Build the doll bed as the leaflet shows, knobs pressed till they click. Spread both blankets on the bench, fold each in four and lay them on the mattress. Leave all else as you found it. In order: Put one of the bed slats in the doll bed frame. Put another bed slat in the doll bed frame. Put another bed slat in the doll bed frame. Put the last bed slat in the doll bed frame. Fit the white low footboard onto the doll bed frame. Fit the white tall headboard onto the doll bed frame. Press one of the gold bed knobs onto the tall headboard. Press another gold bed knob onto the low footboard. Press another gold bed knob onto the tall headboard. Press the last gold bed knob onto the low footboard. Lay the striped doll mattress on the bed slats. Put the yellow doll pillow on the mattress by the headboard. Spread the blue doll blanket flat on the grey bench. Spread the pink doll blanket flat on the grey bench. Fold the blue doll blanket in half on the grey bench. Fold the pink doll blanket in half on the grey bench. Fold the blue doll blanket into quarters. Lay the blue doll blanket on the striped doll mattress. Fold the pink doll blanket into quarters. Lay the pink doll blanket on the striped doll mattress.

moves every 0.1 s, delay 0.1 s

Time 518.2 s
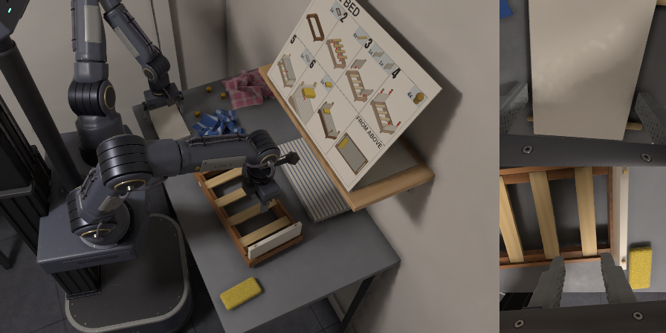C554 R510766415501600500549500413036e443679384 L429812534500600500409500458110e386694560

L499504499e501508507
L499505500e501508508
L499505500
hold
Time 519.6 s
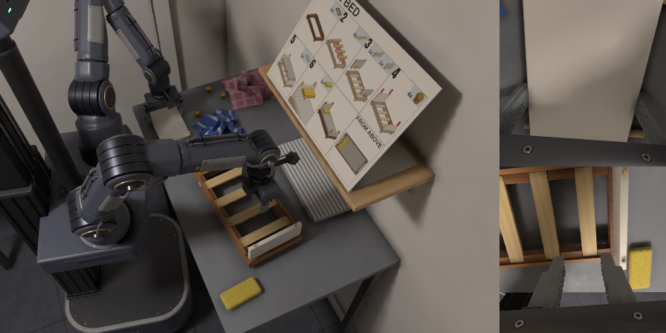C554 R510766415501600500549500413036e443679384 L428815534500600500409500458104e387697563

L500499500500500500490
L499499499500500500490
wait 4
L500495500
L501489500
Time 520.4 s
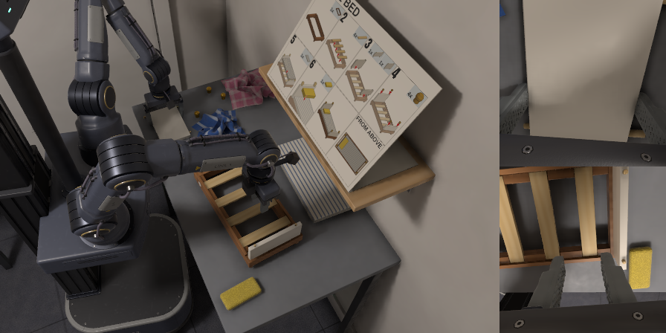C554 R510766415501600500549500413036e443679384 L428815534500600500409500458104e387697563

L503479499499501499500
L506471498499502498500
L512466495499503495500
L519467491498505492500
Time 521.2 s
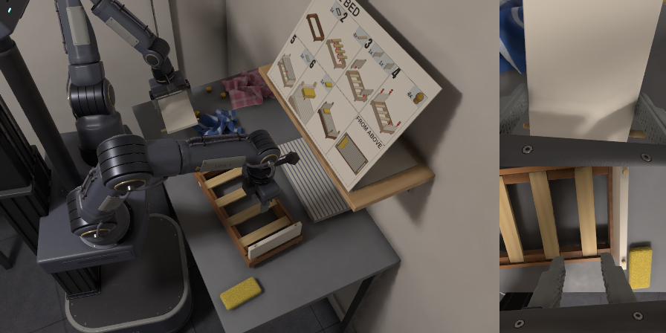C554 R510766414501600500549500413036e443679384 L443792527519598493406516471104e376681544

L524484482495510485500
L519490483495510486500
L517494482495510486500
L516495481495510486500
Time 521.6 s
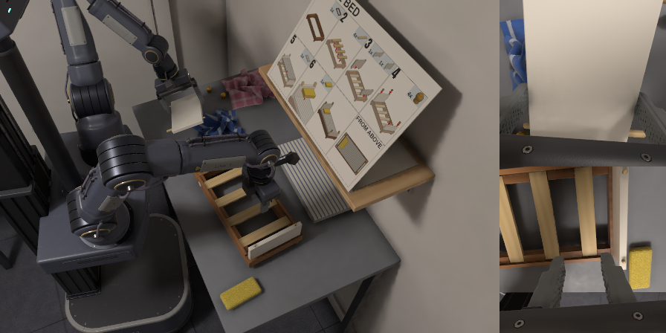C554 R510766414501600500549500413036e443679384 L451788521534593484407531481104e374682545

L516495481495510486500
L515494482495510486500
L515494482495510486500
L515494481495510485500
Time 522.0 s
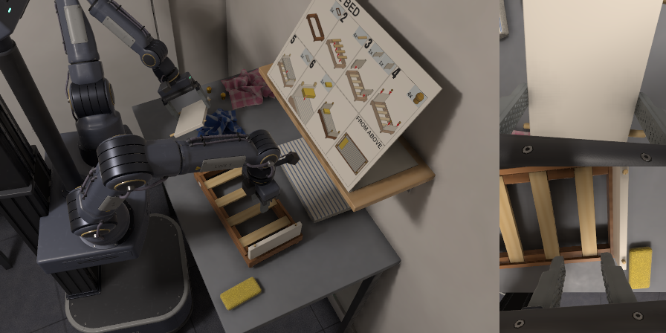C554 R510766415501600500549500413036e443679384 L459786513550581470414551493104e373690555

L514494481495510485500
L514494481495510486500
L514494482495510486500
L515494481495510486500
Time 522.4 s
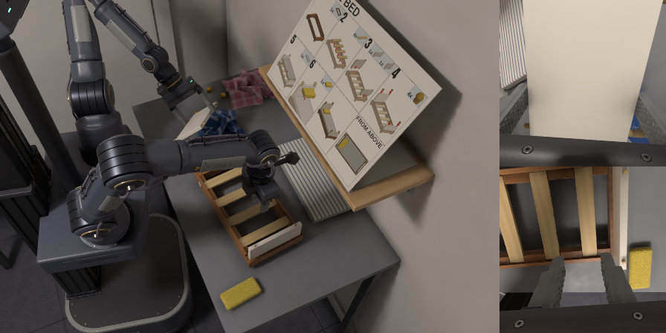C554 R510766414501600500549500413036e443679384 L466784505560567457426567501104e376699564

L514494482495510486500
L514493481495510485500
L513493482495510486500
L513493482495510486500
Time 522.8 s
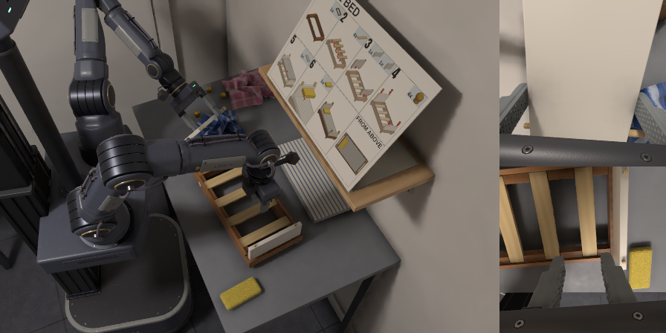C554 R510766415501600500549500413036e443679384 L472781498565551444441581505104e381713574

L513493482495510486500
L513493481495509485500
L512493481496509486500
L512493482495510486500
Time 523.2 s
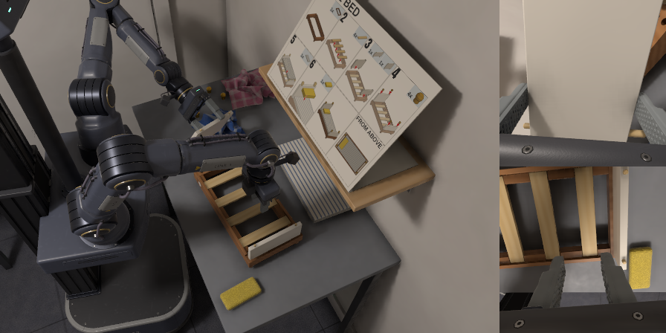C554 R510766415501600500549500413036e443679384 L478779490566534433460591507104e385736582

L512493482495510486500
L512493482495510486500
L511493481495510486500
L511493481495510486500
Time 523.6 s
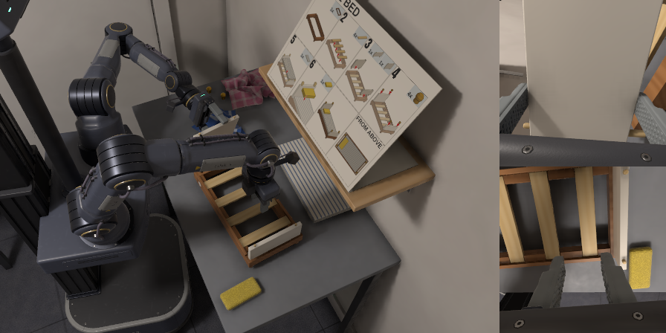C554 R510766415501600500549500413036e443679384 L483777483560517422479598505104e389774581

L510493482495510486500
L509493484495509487500
L507495487496507490500
L504497492498504494500
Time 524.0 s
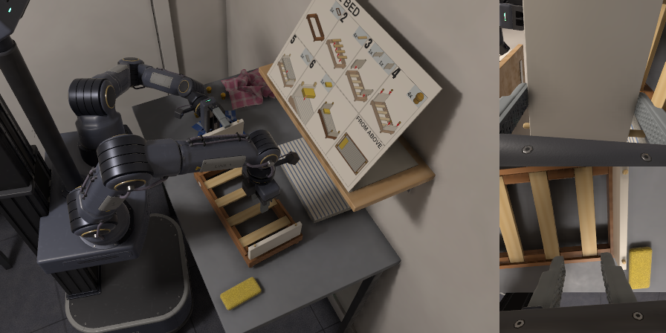C554 R510766415501600500549500413036e443679384 L487774477551502414497600501104e396797570

L502498496499502497500
hold
hold
hold
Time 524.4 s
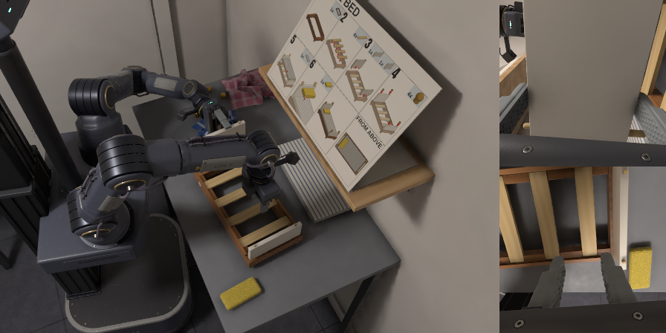C554 R510766414501600500549500413036e443679384 L488774476549500413500600500104e397800568

R497498505
R493496513
R487492525
R483490535
R480488542
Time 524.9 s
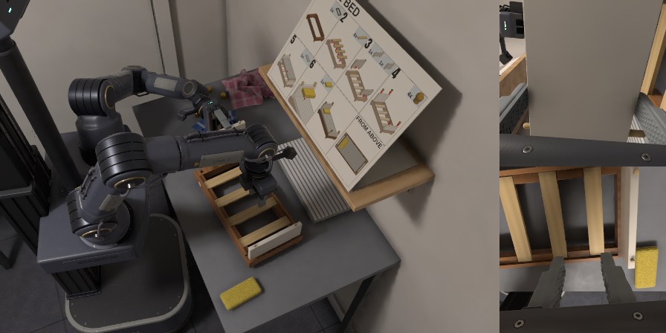C554 R508764420501600500549500413036e442679385 L488774476550500413500600500104e397799568

R478488545
R479488544500500501500
R478487544
R479487544e504500514
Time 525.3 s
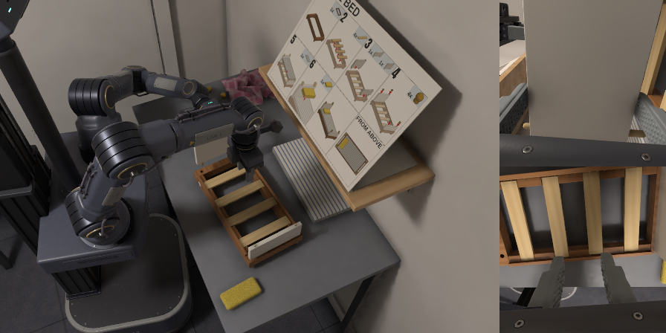C554 R498759440500600500549500413036e441677392 L488774476550500413500600500104e397799568

R478488544
R478490545
R478493544 L499499499
R478498542
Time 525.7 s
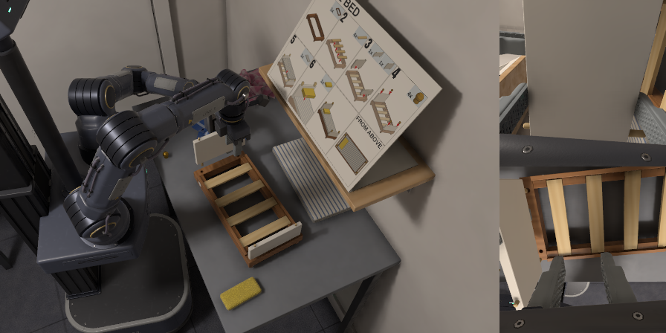C554 R490755458500600500549500413036e443677399 L488774476550500413500600500104e397799568

R479502538
R483504529
R489504518
R494502508
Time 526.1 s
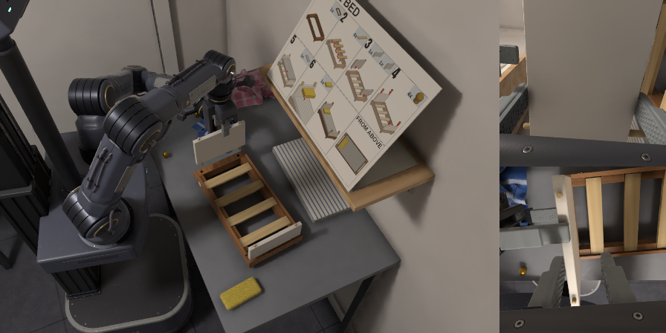C554 R482756472500600499549500413036e444678407 L488774476550500413500600500104e397799568

hold
hold
hold
hold
R499503499
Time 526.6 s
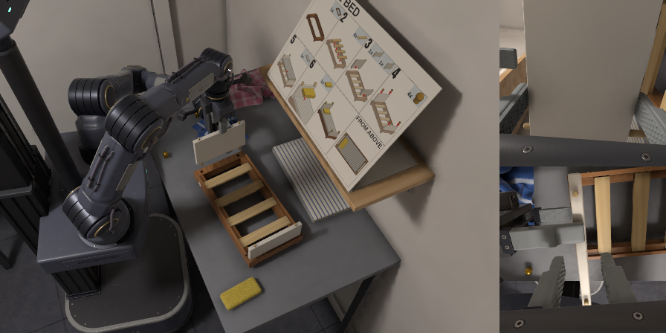C554 R481756474500600500549500413036e444678407 L488774476550500413500600500104e397799568

R499507499500500500497
R499513499
R499517499
R499519499
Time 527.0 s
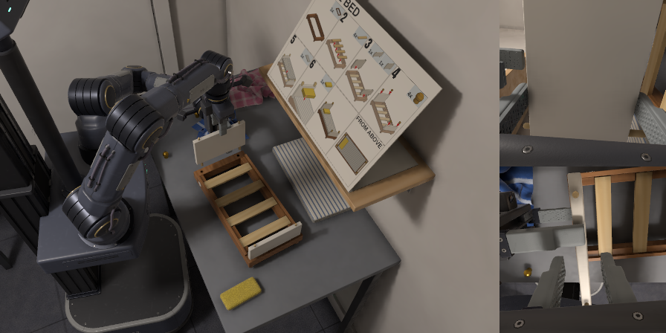C554 R481760474500600500550500413034e445679408 L488774476550500413500600500104e397799568

R500519499500500500497
R499515499
R499509499
R499504499
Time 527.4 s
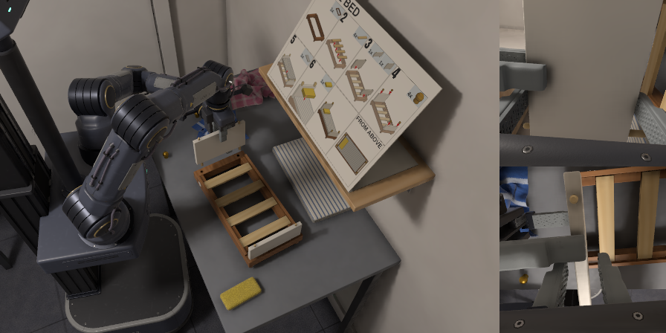C554 R481767474500600499549500413030e447680410 L488774476550500413500600500104e397799568

hold
hold
hold
R499499499501500500470
hold
